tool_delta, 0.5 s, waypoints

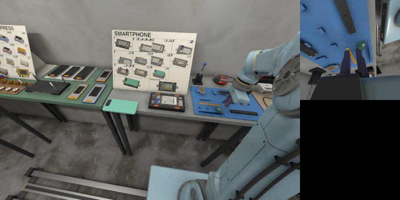R 357 381 357, -13 99 -2, -29 -6 -95, 13. Base. Head 8 46. Camera 427, 0 72 70, 100 0 0

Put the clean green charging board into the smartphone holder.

R499532507501497536500 B500500500
